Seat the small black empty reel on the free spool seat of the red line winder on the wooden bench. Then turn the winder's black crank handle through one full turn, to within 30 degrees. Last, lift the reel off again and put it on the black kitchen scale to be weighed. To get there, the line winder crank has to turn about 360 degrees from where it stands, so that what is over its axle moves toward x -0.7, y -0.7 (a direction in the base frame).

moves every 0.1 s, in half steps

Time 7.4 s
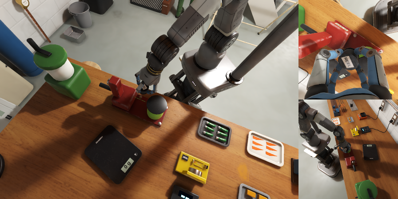C565 R501640335473596497574519436042t500474623i528500623m500530623r472500622e567549370

R424546535
R437550524
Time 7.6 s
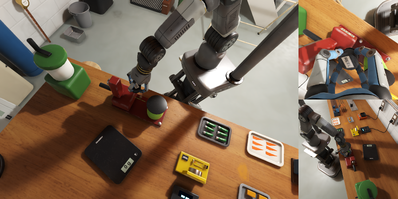C565 R493645338473596497575519437042t500474623i528500623m500530623r472500622e560552369

R459542513
R478530505
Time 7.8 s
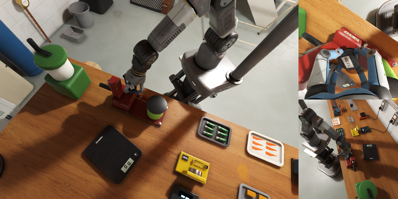C565 R489650339473596497575519437042t500474623i528500623m500530623r472500622e555556368

R494514500i484501494r515501495
hold
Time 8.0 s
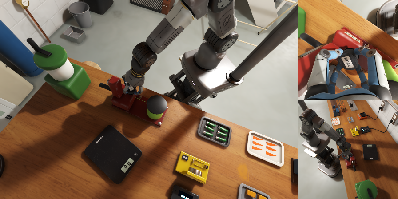C565 R488651339473596497575520437042t500474623i528500623m500530623r472500622e554557367

R502498502
Ri484501494r515501495
R500500502i484501494r515501495
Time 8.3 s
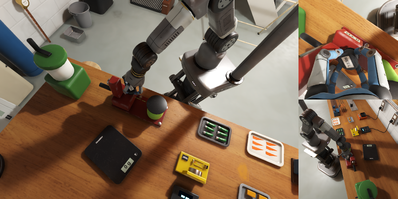C565 R488651339473596497575520437042t500474623i528500623m500530623r472500622e553557367

R496508502i484501494r515501495
R494518500i484501494r515501495
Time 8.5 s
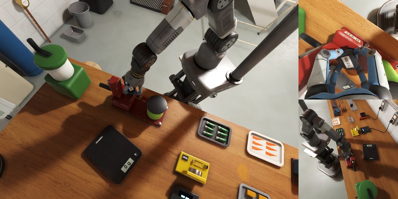C565 R488652339473596497575520437042t500474623i528500623m500530623r472500622e553557367

R494522500i484501494r515501495
R494518500i484502494r515502495
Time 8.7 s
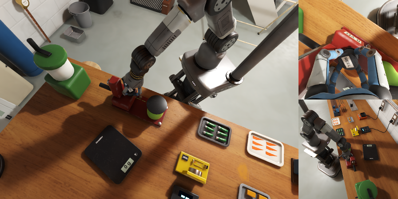C565 R487655338473596497575520437042t500474623i528500623m500530623r472500622e551559366

R498512502i484502494r515502495
R500506504i484502494r515502495
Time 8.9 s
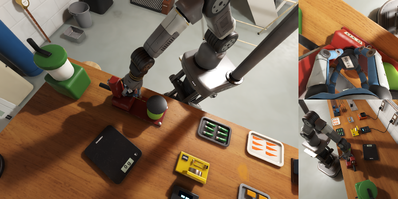C565 R486657338473596497575520437042t500474623i528500623m500530623r472500622e550559365

Ri484502494r515502495
R502500502i484502494r515502495
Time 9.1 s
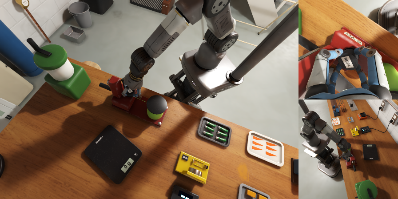C565 R486657338473596497575520437042t500474623i528500623m500530623r472500622e550559365

Ri484502494r515502495
Ri484502494r515502495
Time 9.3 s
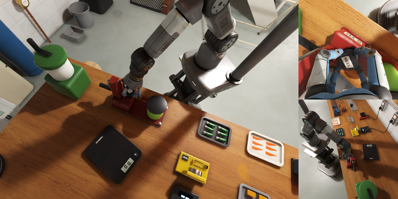C565 R486657338473596497575520437042t500474623i528500623m500530623r472500622e550560365

Rt500509497i488501496m500486496r512501497
Rt500503499i496500499m500495499r504500499
R502498502t500499500i501500500m500501500r499500500
Rt500497500i503500500m500503500r497500500
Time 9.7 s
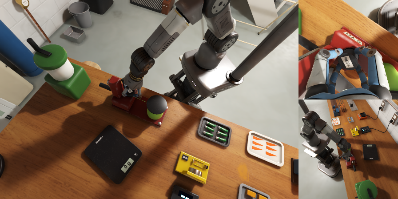C565 R487657338473596497575520437045t500472624i530500623m500531623r471500623e550560365

R500498502t500495500i505500500m500505500r495500500
R500494502t500489499i510500500m500510500r490500500
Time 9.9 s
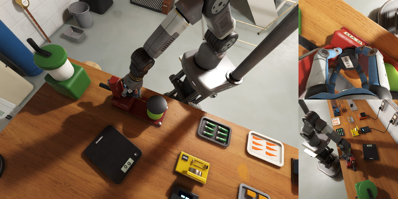C565 R486657338473596497575520437051t500469623i532500623m500534623r468500623e550560365

R500490504t500491499i506500500m500506500r493500500
R502478504t500495500m500502500r496500500
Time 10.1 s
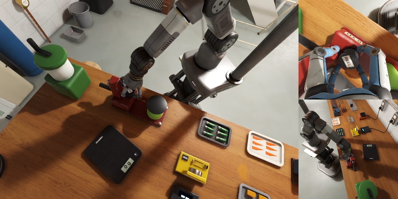C565 R486656338473596497575520437063t500462623i537500623m500539623r463500623e550559366

R502466504498500500500
R506462506492500500500
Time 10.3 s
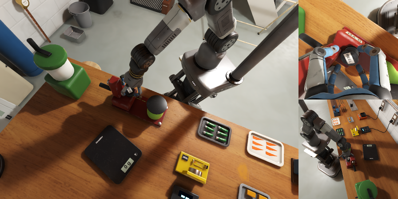C565 R487652338473596496575519437062t500462623i537500623m500538623r462500623e552558366

R513464509486502501500
R523470523478504497500
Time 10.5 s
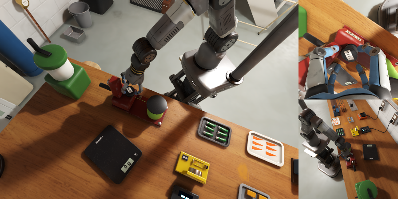C565 R488649339472596491575515435062t500462623i537500623m500538623r462500623e554556369

R530474536470506496500
R523480547464508496500
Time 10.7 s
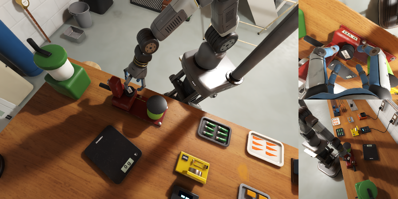C565 R491646343473594480573506432062t500462623i537500623m500538623r462500623e558552373

R507486550464510496500
R485490549464512494500
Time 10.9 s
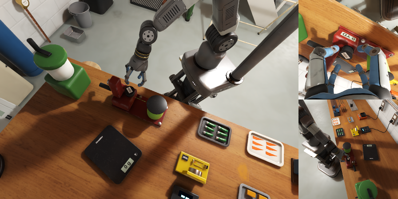C565 R491645349473591469570496428062t500462623i537500623m500538623r462500623e559551378

R465492544463512492500
R442496540463512492500
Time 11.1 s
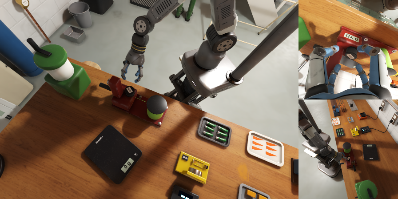C565 R486644353474587458566484427062t500462623i537500623m500538623r462500623e557552382

R426500535465512492500
R413504523467514492500
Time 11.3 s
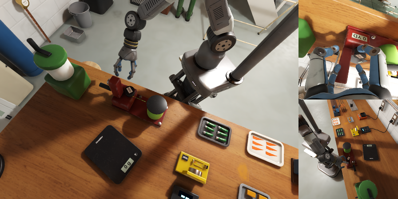C565 R478645356475582449562473426062t500462623i537500623m500538623r462500623e550556385

R405508514467514492500
R402516500467516492500
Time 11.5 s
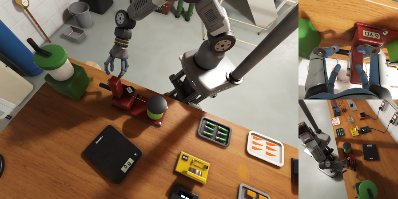C565 R467646357475576440557462427062t500462623i537500623m500538623r462500623e541563388

R405524486467516492500
R422532469471514492500
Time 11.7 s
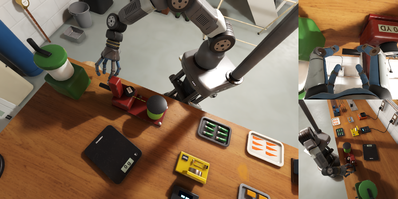C565 R457649355473569433551452429062t500462623i537500623m500538623r462500623e533572389

R443538457478510493500
R469532460486506497500
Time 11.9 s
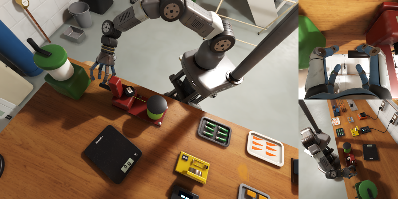C565 R451653350473565429548445432062t500462623i537500623m500538623r462500623e528581389

R488522469494504498500
R497510484
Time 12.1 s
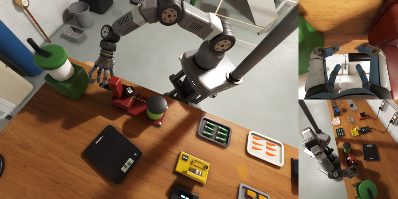C565 R450655347473564428547444432062t500462623i537500623m500538623r462500623e526584388

hold
R502498500
hold
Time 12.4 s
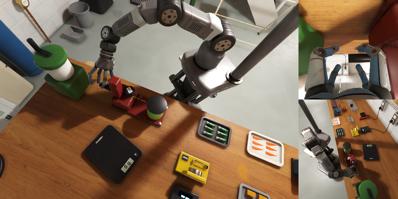C565 R450656347473564428547444432062t500462623i537500623m500538623r462500623e526585387

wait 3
R504498500
hold
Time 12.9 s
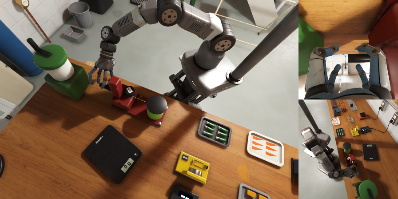C565 R450656347473564428547444432062t500462623i537500623m500538623r462500623e526585387

hold
hold
R496504496t500505500i496500500m500495500r505500500
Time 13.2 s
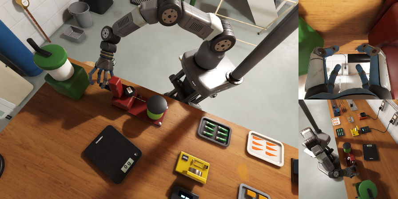C565 R451656347473564428547444432062t500462623i537500623m500538623r462500623e526584387

R491512491
R491516485t500505500i495500500m500495500r505500500
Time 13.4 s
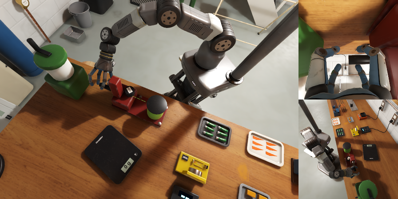C565 R449657346473564428547444432055t500466623i535500623m500535623r465500623e525586386

R491518481t500505500i496500500m500495500r505500500
R493518478t500505500i496500500m500495500r505500500
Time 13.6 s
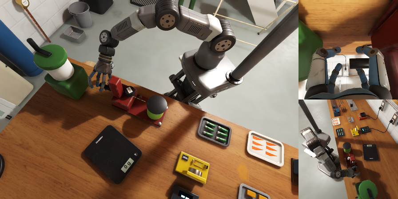C565 R448659343473564428547444432050t500468623i532500623m500532623r468500623e524589385

R495518480t500505500i496500500m500495500r505500500
R497516482t500505500i496500500m500495500r505500500
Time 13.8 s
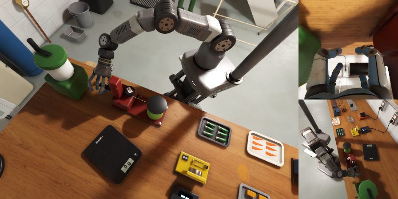C565 R448662341473564428547444432044t500472623i530500623m500529623r471500623e523591384

R497512482t500505500i496500500m500495500r505500500
R499510484t500505500i496500500m500495500r505500500
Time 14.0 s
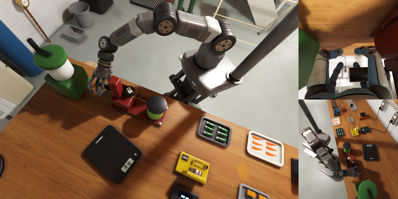C565 R447663339473564428547444432038t500475623i528500623m500526623r474500623e523593383

R501508488t500505500i496500500m500495500r505500500
R501506490t500505500i496500500m500495500r505500500
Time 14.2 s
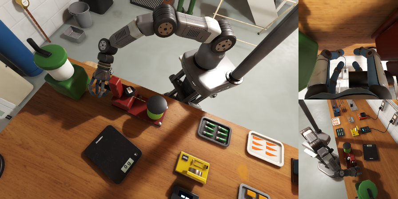C565 R447664337473564428547444432032t500478623i526500623m500524623r477500623e523594382

R502506492t500505500i496500500m500495500r505500500
R502504494t500505500i496500500m500495500r505500500
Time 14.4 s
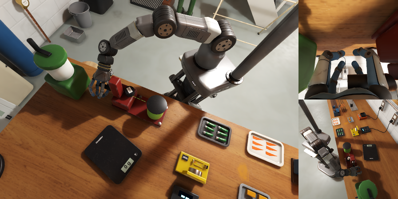C565 R447665336473564428547444432026t500481623i523500623m500521623r479500623e522595382

R502502496t500505500i496500500m500495500r505500500
R502500496t500505500i496500500m500495500r505500500
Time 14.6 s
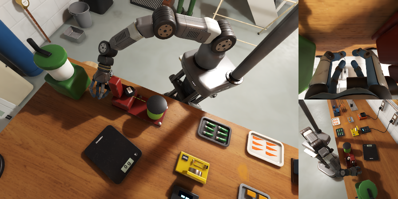C565 R447666336473564428547444432020t500484623i521500623m500518623r482500623e522595381

R502500498t500505500i496500500m500495500r505500500
Rt500505500i496500500m500495500r505500500
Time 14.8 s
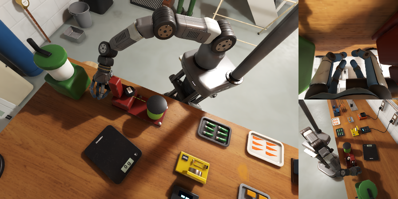C565 R447666335473564429547444432014t500487623i519500623m500515623r485500623e522595381

Rt500505500i496500500m500495500r505500500
Rt500505500i495500500m500495500r505500500
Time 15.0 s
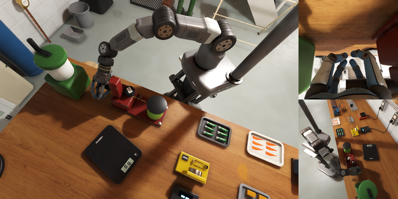C565 R447666335473564428547444432009t500490623i517500623m500512623r488500623e522595381

Rt500505500i495500500m500494500r506500500
Rt500505500i495500500m500494500r506500500
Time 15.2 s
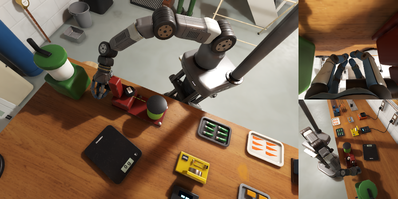C565 R447666335473564428547444432003t500493624i514500623m500510624r490500624e522595381

R500498496i495500500m500494499r506500499
R495500488t500503499i495500500m500495499r506500499
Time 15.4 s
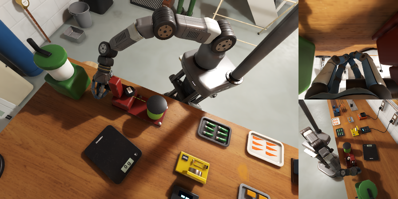C565 R447666335473564428547444432000t500495624i511500623m500507624r491500625e522596381

R493500478i495500500
R490496473i494500500m500496499r506500498
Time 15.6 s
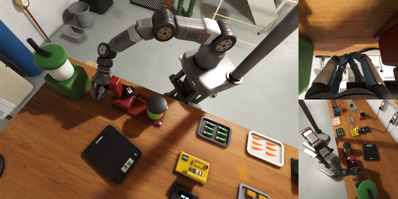C565 R446666333472564428547444432000t500494624i510500624m500507624r491500625e522597380

R488490461i493500499
R483482449t500505498i495500497m500494497r508500496
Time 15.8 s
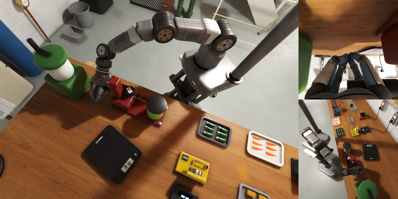C565 R445665331472564428547444432000t500494625i509500625m500507625r492500626e522600378

R481468449502500500500t500506496i493500495m500492495r511500494
R483450455
